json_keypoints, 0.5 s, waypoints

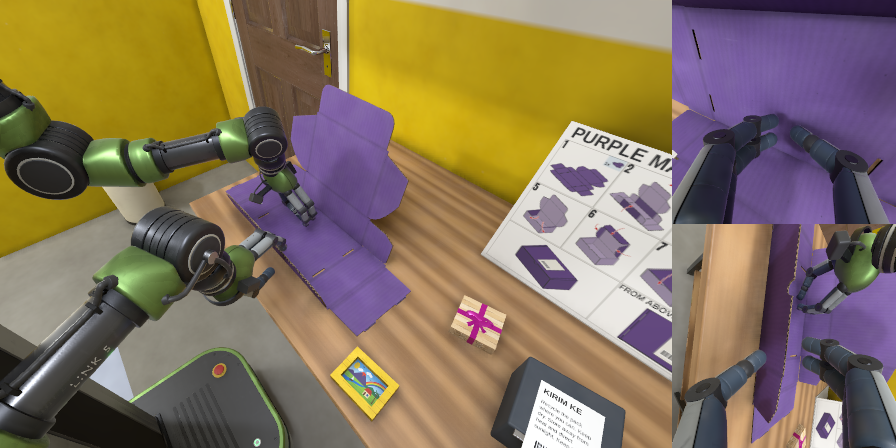R 370 -83 912, 72 35 -60, 57 20 80, 39, tips 0 -28 146, 12 28 146, -12 27 146. L 516 32 845, 21 -39 -90, -3 91 -41, 12, tips 0 15 145, 12 -14 147, -12 -14 147. Base. Camera 247 -448 1371, 42 56 -71, 78 -63 -3
{"right": {"points": [283.6, -123.9, 983.8, 353.5, -88.4, 888.3, 386.8, -76.6, 935.1], "thumb": [0.0, -28.3, 145.6], "index": [11.5, 27.5, 146.5], "middle": [-11.5, 27.3, 146.5]}, "left": {"points": [490.9, 79.2, 953.0, 515.6, 47.0, 838.9, 516.4, 17.4, 852.1], "thumb": [0.0, 15.3, 145.4], "index": [11.5, -14.2, 146.8], "middle": [-11.5, -14.2, 146.5]}, "base": [0.0, 0.0, 0.000]}

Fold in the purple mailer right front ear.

{"right": {"points": [324.7, -251.0, 946.7, 349.5, -183.1, 848.7, 359.2, -156.2, 878.5], "thumb": [0.0, -18.9, 145.6], "index": [11.5, 18.2, 146.4], "middle": [-11.5, 18.1, 146.5]}, "left": {"points": [489.6, 81.9, 940.7, 512.6, 63.4, 820.3, 514.6, 6.4, 845.6], "thumb": [0.0, 45.0, 150.2], "index": [11.5, -14.4, 147.1], "middle": [-11.5, -14.4, 146.8]}}
